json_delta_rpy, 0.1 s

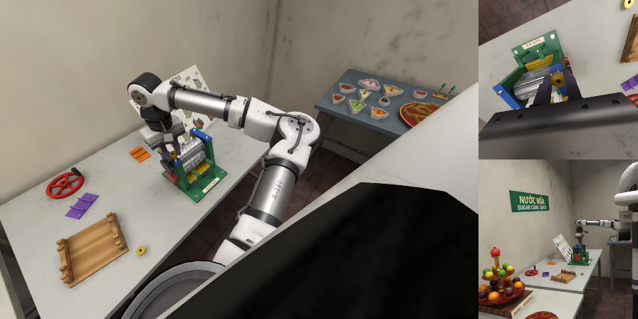R 700 -96 221, -1 0 -100, -17 98 0, 26. Base. Head -34 49. Camera 235 -44 665, 55 -37 -75, -56 -83 0

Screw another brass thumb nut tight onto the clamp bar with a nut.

{"arm": {"position": {"x": 0.5, "y": -0.5, "z": -2.7}, "grip": 0.00}}
